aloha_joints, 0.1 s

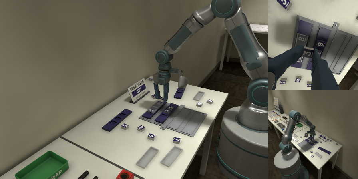R joints -6 26 115 4 44 -91, 490 62 83, -9 4 -100, -99 -7 9, 30. Torso joints 75. Base. Camera -32 1035 678, 54 -72 -44, -80 -60 -1
[-0.106, 0.457, 2.003, 0.075, 0.764, -1.592, 0.34, 0.075, 0.000, 0.000, 0.000]

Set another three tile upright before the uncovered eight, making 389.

[-0.199, 0.434, 2.100, 0.123, 0.680, -1.540, 0.23, 0.075, 0.000, 0.000, 0.000]
